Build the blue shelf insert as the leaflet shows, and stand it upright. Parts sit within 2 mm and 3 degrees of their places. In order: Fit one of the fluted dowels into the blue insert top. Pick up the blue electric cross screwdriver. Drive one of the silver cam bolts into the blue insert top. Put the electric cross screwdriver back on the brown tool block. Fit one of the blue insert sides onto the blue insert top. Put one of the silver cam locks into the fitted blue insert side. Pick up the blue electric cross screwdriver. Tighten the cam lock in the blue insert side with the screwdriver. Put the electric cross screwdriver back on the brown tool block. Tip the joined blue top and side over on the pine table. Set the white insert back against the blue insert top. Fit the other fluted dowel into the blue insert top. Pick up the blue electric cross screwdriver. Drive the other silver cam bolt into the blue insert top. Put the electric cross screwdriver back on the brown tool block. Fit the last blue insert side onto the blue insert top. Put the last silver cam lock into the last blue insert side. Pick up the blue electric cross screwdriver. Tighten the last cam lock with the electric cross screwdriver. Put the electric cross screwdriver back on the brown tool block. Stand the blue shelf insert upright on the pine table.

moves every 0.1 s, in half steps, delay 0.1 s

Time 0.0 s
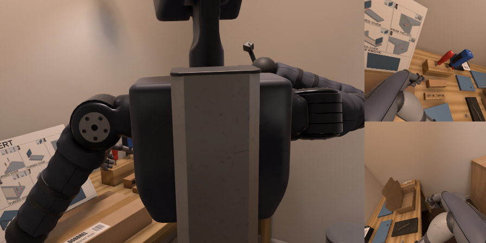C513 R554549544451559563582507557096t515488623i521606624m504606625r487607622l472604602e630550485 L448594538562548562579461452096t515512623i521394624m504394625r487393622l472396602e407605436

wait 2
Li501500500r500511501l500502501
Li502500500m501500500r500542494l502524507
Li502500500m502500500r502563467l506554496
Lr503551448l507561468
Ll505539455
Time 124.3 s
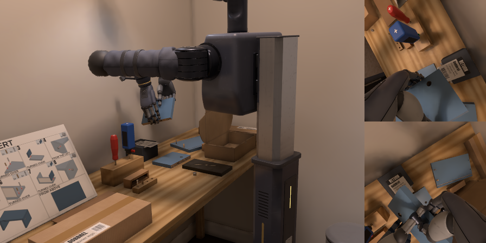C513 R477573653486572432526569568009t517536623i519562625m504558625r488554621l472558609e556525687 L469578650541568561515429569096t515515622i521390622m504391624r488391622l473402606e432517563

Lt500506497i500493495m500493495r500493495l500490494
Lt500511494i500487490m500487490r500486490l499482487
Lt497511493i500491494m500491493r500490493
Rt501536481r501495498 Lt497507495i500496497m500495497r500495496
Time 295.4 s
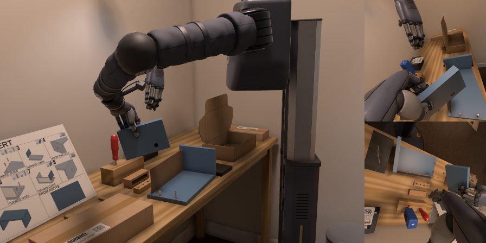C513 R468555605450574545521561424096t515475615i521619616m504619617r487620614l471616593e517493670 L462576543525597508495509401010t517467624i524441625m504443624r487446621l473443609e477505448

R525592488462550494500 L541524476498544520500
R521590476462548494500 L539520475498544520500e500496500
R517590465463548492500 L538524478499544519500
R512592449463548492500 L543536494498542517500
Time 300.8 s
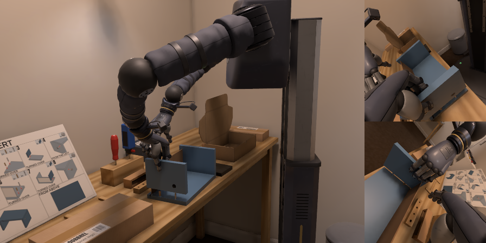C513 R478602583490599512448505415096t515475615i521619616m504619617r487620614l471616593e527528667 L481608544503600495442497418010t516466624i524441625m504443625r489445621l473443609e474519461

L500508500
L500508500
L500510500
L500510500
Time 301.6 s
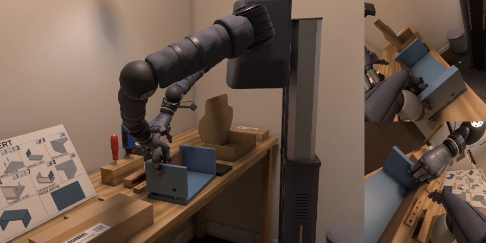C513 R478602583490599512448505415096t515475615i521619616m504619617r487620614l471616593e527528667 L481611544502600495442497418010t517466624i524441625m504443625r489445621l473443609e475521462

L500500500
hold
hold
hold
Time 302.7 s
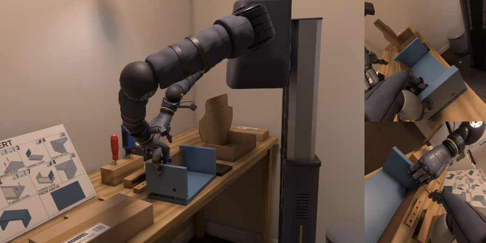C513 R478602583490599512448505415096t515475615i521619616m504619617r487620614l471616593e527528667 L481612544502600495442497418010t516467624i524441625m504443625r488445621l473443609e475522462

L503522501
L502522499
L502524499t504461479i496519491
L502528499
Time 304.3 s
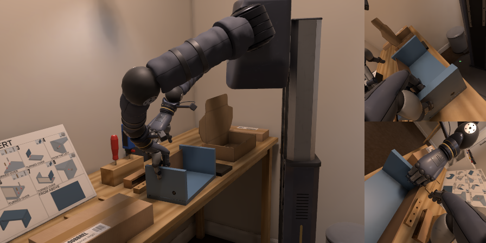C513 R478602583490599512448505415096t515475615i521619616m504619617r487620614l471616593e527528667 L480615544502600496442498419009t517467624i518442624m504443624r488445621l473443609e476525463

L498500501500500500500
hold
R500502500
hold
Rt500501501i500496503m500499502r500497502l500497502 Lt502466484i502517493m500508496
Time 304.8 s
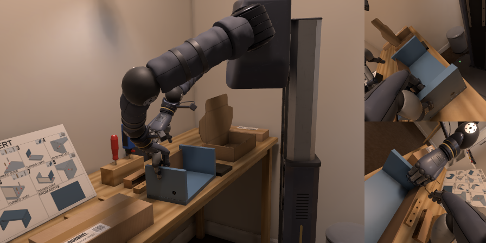C513 R478603583490599512448505415096t515475615i521619616m504619617r487620614l471616593e527528667 L480615544502600496441498419009t517467624i518442624m504443624r488445621l473443609e476525463

Rt500509506i500488508m500490507r500489507l500490508 Lt501485495i501507498m500504498r500502499
Rt500511507i500486508m500488508r500488507l500489508 Lt500501500i499500500m500499500r500499500
Rt500510506i500485506m500487506r500488505l501489507 Lt500502500i499498500m500498500r500498500l500498500
Rt500510504i500487503m500487502r500488502l501490506 Lt500502500i499497500m500497500r500497500l500497500
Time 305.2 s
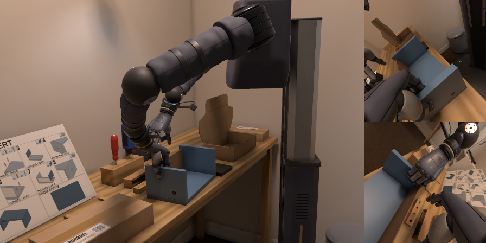C513 R478603583490599512448505415096t515483621i521607624m504609624r487609620l471606601e527528667 L480615544502600496442498419012t518469624i518441624m504442624r488444621l473443609e476525463

Rt500514503i500491501m500488501r500490501 Lt500503500i500496500m500496500r500496500l500495500
Rt500513502i500489500m500488500r500487500 Lt499510500i500488501m500489501r500491500l499487500
Rt500510501i500489500m500488500r500488500l500494503 Lt498511500i502487501m500486501r500485500l498484500
Rt500510500i500489500m500488500r500488500l500490504 L502500499i502491500r500487500l500487500
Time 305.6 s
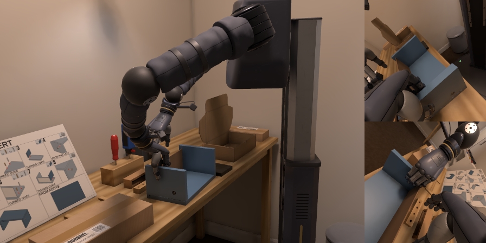C513 R478603583490599512448505415080t515498625i521592626m504594625r487594621l472598606e527528667 L480615544502600496442498419027t517475624i518432625m504434625r488437621l473433610e476525463

Rt500510500i500489500m500488500r500488500l500490503 Li503496500r500491500l500493500
Rt500509500i500489500m500488500r500488500l500489502 Lt499501500
Rt500509500i500496500m500493500r500494500l500488500
Rt500509500i500495500m500495500r500495500
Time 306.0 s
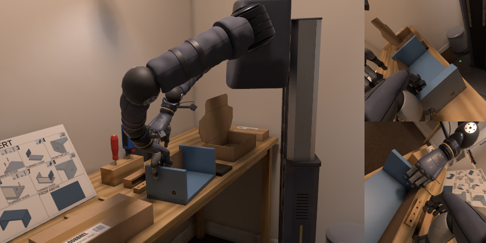C513 R478603583490599512448505415054t515509625i521578626m504579625r488579621l472584610e527528667 L480615544502600496442498419040t516481624i521426625m504426625r488426621l473423610e476525463

Rt500509500m500497500r500497500l500497500
Rt500504499i500494499m500496499l500499500
Rt500500499i501499500m500499500
Rt500501500
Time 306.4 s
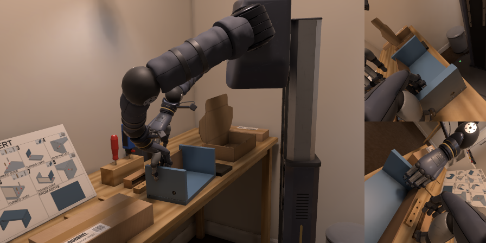C513 R478603583490599512448505415041t515518624i521573625m504574625r488575622l472578609e527528667 L480615544502600496442498419040t515481624i521426625m504426625r488426621l473423610e476525463

hold
Rt500502500 L500498500
L502480499
L501456497
L501440497
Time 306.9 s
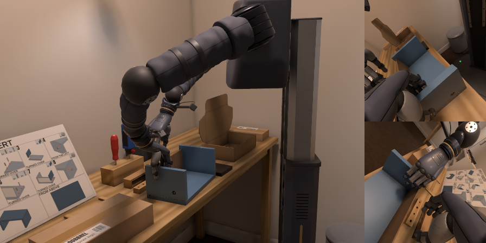C513 R478603583490599512448505415040t515519624i521574626m504575625r488575622l472577609e527528667 L480614544502600496442498419040t515481624i521426625m504426625r488426621l473423610e476524462

L502436496
L501440490499518498500e490462492
L495448480500538500500
L489470474500550500500
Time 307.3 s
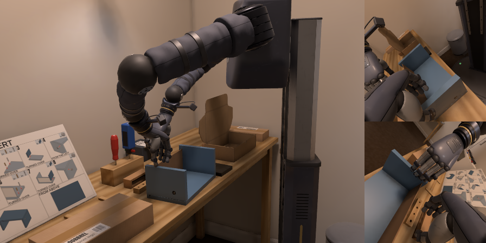C513 R478603583490599512448505415040t515519624i521574626m504575625r488575622l472577609e527528667 L480601543502600496438497422040t515481624i521426625m504426625r488426621l473423610e474516459

L487494470500556500500
L486506471500558500500
L485510470500556500500e489502529
L483512471502556499500e489500532
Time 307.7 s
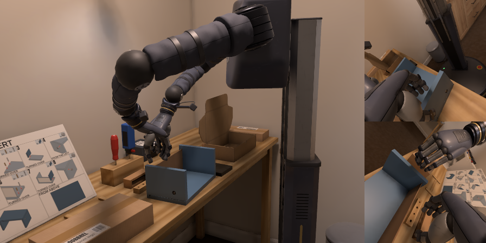C513 R478603583490599512448505415040t515519624i521574626m504575625r488575622l472577609e527528667 L478597537499600496412497452040t515481624i521426625m504426625r488426621l473423610e473515462

L482514469502558499500e490502531
L480518465502558496500e492506530
L477524465502556496500e494508529
L476536463502556499500e495512531
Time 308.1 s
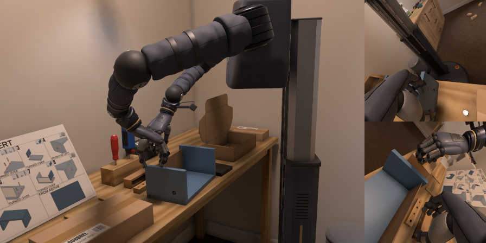C513 R478603583490599512448505415040t515519624i521574626m504575625r488575622l472577609e527528667 L474600530500600498400499493040t515481624i521426625m504426625r488426621l473423610e471516468

L476548463502558499500e497516534
L473562462502558499500
L472570461500556500500
L481552472498538501500
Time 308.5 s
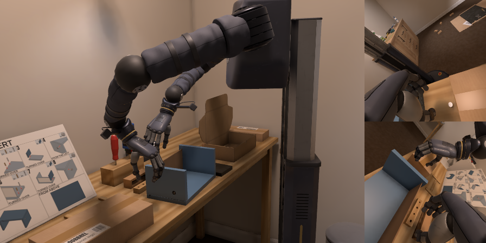C513 R478603583490599512448505415040t515519624i521574626m504575625r488575622l472577609e527528667 L468610522501600500406501535040t515481624i521426625m504426625r488426621l473423610e470520475

hold
hold
hold
hold
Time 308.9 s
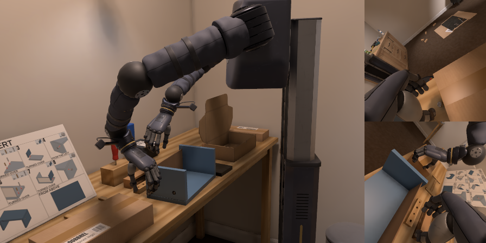C513 R478603583490599512448505415040t515519624i521574626m504575625r488575622l472577609e527528667 L466617518500600499414501551040t515481624i521426625m504426625r488426621l473423610e471523478

L500500500
hold
L498502501
hold
hold
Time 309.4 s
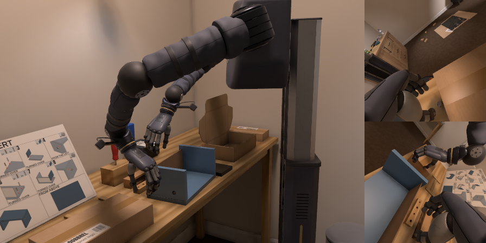C513 R478603583490599512448505415040t515519624i521574626m504575625r488575622l472577609e527528667 L465617518500600499414501550040t515481624i521426625m504426625r488426621l473423610e471523478

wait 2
R497500499 L499500498 B499500498
R494500497 L498500497 B498500495
R493498495500498500500 L495500496 B497500492
R493498495 L494498494500498500500 B497500490
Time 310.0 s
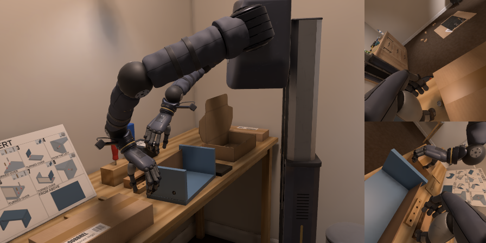C513 R478603584490599513447505415040t515519624i521574626m504575625r488575622l472577609e527528667 L465617519500600499414501551040t515481624i521426625m504426625r488426621l473423610e471523479

R490500494500498500500 L493498492500496500500 B496500488
R483500491500496500500 L493500488500496500500 B495500485
R481500488500494500500 L491500484500496500500 B493500483
R479500484500494500500 L492500482500494500500 B493500482
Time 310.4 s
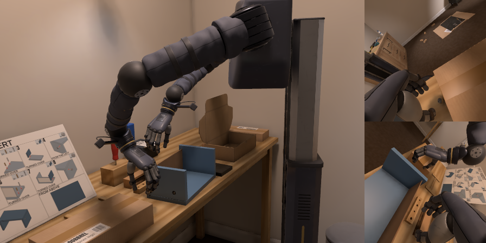C513 R478603585490599513446505416040t515519624i521574626m504575625r488575622l472577609e531528667 L465617521500600499415501552040t515481624i521426625m504426625r488426621l473423610e471523481

R478500483500494500500 L492500479500494500500 B492500481
R475498480500494500500 L491500477500494500500 B492500479
R472500479500494500500 L488500475500492500500e500492484 B492500478
R472500477500492500500 L488500475500492500500 B492500477
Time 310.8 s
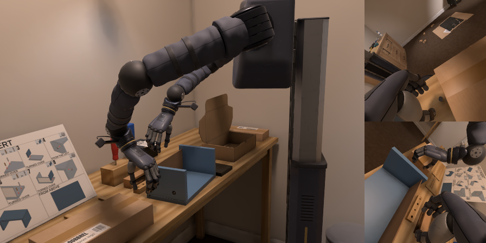C513 R479603587491599513445506417040t515519624i521574626m504575625r488575622l472577609e536528665 L465617522500600499415501553040t515481624i521426625m504426625r488426621l473423610e471523483

R470500476500492500500 L488500472500492500500 B491500476
R470500476500492500500 L490500471500492500500 B491500476
R470498473499490503500 L490500471500492500500 B491500477
R469498472499490503500 L491500468500490500500 B491500477
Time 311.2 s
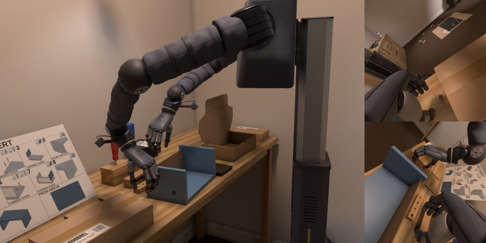C513 R479603588491599513445506417040t515519624i521574626m504575625r488575622l472577609e541528663 L464617523501600499416501554040t515481624i521426625m504426625r488426621l473423610e470521485

R470500473500492500500 L491500468500490500500 B491500477
R471500475500492500500 L491500468500492500500 B492500478
R473500474500492500500 L490500471500492500500 B492500480
R473500474500492500500 L492500470500492500500 B493500482
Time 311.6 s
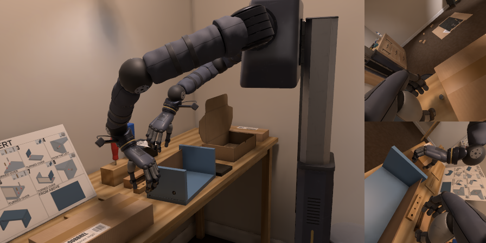C513 R480603588490599513444505417040t515519624i521574626m504575625r488575622l472577609e545528660 L464617523501600499416501554040t515481624i521426625m504426625r488426621l473423610e471521486

R476498475500492500500 L493500472500492500500e500490477 B494500484
R478498478500492500500 L496500473500492500500 B495500485
R482500481500494500500 L496500477500494500500 B495500487
R484500481500494500500 L497500479500494500500 B496500490
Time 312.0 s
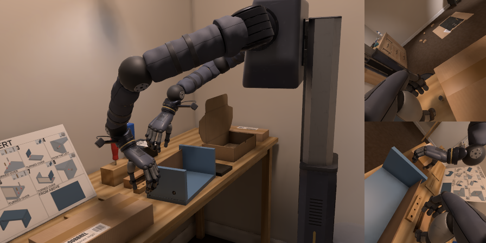C513 R479602587490599513445505416040t515519624i521574626m504575625r488575622l472577609e548527656 L465617522501600500415501553040t515481624i521426625m504426625r488426621l473423610e470520486

R487500482500494500500 L499500482 B497500493
R489500485 L500500484500496500500 B498500495
R493500488500498500500e489494493 L499500487500496500500
R495500491500498500500 L501500490
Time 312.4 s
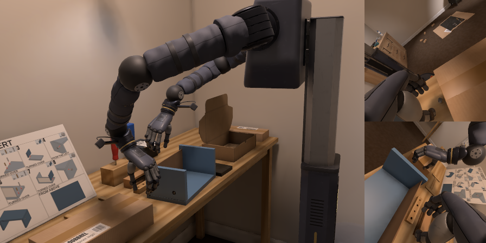C513 R479603585490599513446506416040t515519624i521574626m504575625r488575622l472577609e548528653 L465617521500600500415501552040t515481624i521426625m504426625r488426621l473423610e471519484

R496500493500498500500 L502500492500498500500
R500500496500498500500 L500500493
hold
hold
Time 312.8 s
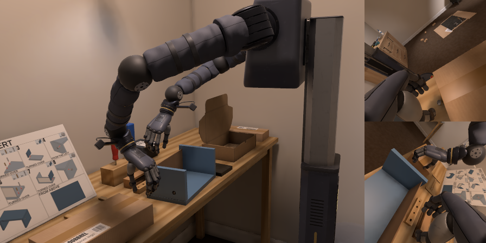C513 R478603584490599513448506415040t515519624i521574626m504575625r488575622l472577609e547527652 L465617519500600500414500551040t515481624i521426625m504426625r488426621l473423610e471519482

R500500500
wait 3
Lt500501501i500497501m500499500
Lt499509502i501488502m500493501r500507497l500503499
Lt500520501i502481501m501482501r501526483l503520494
Lt500526498i502475498m502474500r502533462l506535477
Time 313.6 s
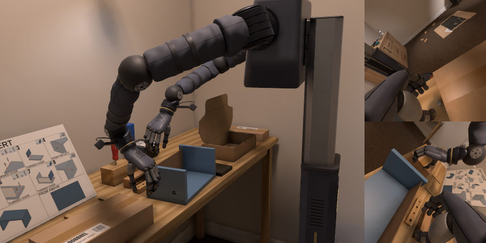C513 R478603584490599513448506415040t515519624i521574626m504575625r488575622l472577609e547527652 L465617519500600500414501551046t515484625i521421626m504424626r488427621l473424609e471519482

Lt500522497i502483498m502476499r501523455l506532460
Li501490499r501509467l502515461
Li501495499r501501486l501503477
hold
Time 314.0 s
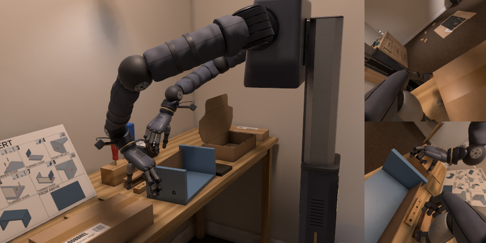C513 R478603584490599513448506415040t515519624i521574626m504575625r488575622l472577609e547527652 L465617519500600500414501551096t515511623i524397625m506396626r490460574l479462571e471519482

Lr500500495l500500495
Ll500500496
Lt500497501i500501500
L502504499t500486502i500509501m500509500
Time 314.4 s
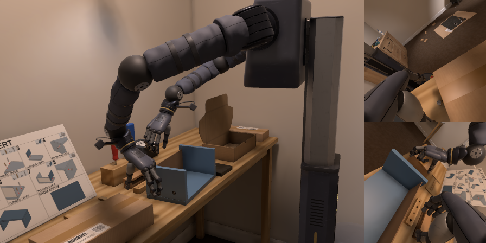C513 R478603584490599513448506415040t515519624i521574626m504575625r488575622l472577609e547527652 L465617519500600500414501551096t515512623i524396625m506394626r490460567l479461560e471519482

L502510499t500484501i500511500m500511500
L503516501i500509499m500511499
L503516501t500491499i500508499m500511500
L502516499t500488500i500512500m500512500
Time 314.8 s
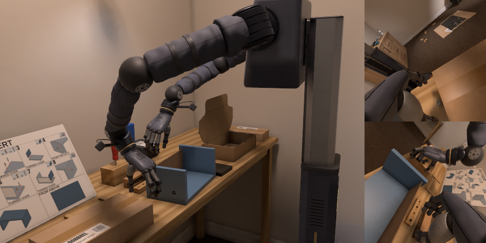C513 R478603584490599513448506415040t515519624i521574626m504575625r488575622l472577609e547527652 L465619519500600500414501551076t515497625i524408625m506405625r490460566l479461560e471520483

L502516499t500485500i500513500m500512500
L503516501t500487500i500512500m500512500
L503516501t500490500i500511500m500512500
L503516501t500498500i500505500m500510500
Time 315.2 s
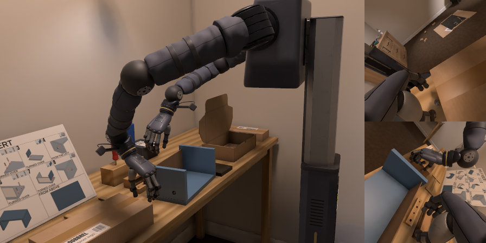C513 R478603584490599513448506415040t515519624i521574626m504575625r488575622l472577609e547527652 L466623519500600500414501551047t515482624i524422625m506419625r490460566l479461560e472523484

L502516499501500502500t500498500i500505500m500505500
L502516499t501497499
L503516498t501485497i499508499m500506498r500499498l500499498
L503512501t500496499i500502499m500503499r500499500l500500499
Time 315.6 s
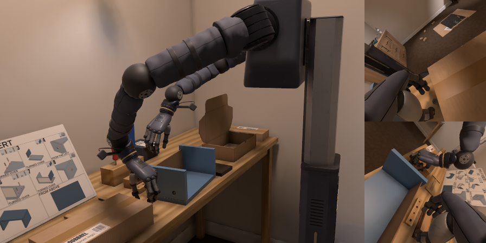C513 R478603584490599513448506415040t515519624i521574626m504575625r488575622l472577609e547527652 L466627519500600500414500551034t515478624i524429625m506428625r490460566l479461560e473525485

Lt501489498i499506499m500507498r500499498l500500498
Lt499507502i500496501m500497501r500500501l500500501
hold
Lt499508502i501497501m500497502
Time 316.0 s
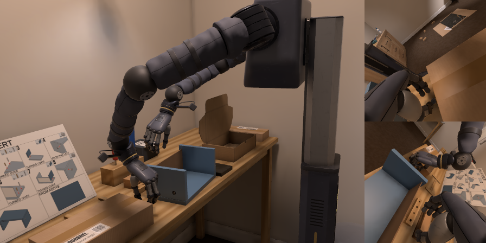C513 R478603584490599513448506415040t515519624i521574626m504575625r488575622l472577609e547527652 L466628519500600500414500551019t516468623i523434625m506434624r490459565l478461558e473526486

L499504498t500505500i501497500m500497501
L499510498
L500516500i500498500
L500518500
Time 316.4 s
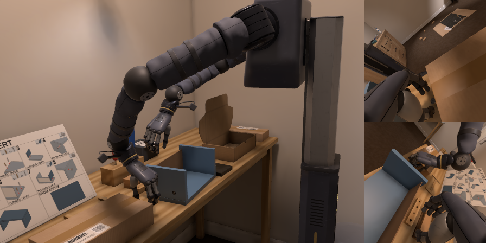C513 R478603584490599513448506415040t515519624i521574626m504575625r488575622l472577609e547527652 L466629519500600500414500551034t515477624i524429625m506429626r490460566l478461559e474527486

L500522500
L499524498
L500524500
L500518500
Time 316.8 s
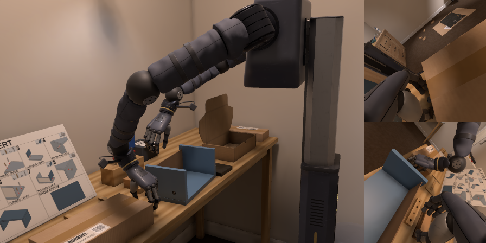C513 R478603584490599513448506415040t515519624i521574626m504575625r488575622l472577609e547527652 L466634519500600500414500551035t515478624i524428626m506428626r490460566l478461559e475530489

L500510500
hold
L500504500500500500500
hold
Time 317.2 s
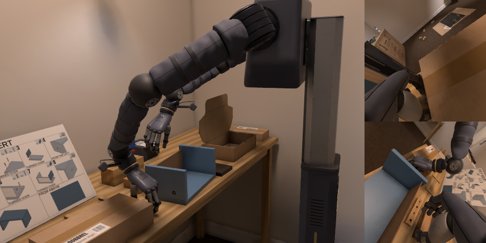C513 R478602584490599513448505415040t515519624i521574626m504575625r488575622l472577609e547527652 L466636519500600500414500551035t515478624i524428625m506428625r490460566l478461559e476532490

Li500501500m500501500
L502500499t500496500i500505500m500505500
L502496499e495490499
L502492499t500496500i500506500m500505500
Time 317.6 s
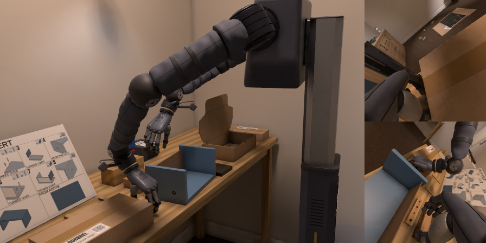C513 R478603584490599513448505415040t515519624i521574626m504575625r488575622l472577609e547527652 L466636519500600500414500551033t515477624i524429626m506429625r490460566l478461559e476532490

L500494500t500497500i500506500m500505500
Lt500497500i500506500m500505500
Lt500497500i500506500m500505500
Lt500497500i500506500m500505500
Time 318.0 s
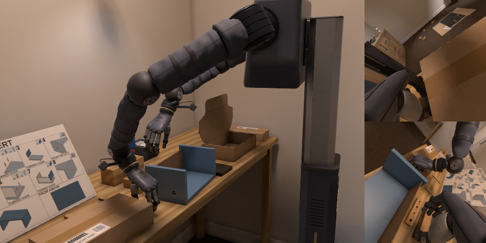C513 R478603584490599513448506415040t515519624i521574626m504575625r488575622l472577609e546527652 L466635518500600500414500551021t515473624i524437626m506436625r490460566l478461559e475530490

Lt500496500i500506500m500505500
Lt500496500i500506500m500505500
Lt500496500i500506500m500505500
Lt500496501i500506500m500505500
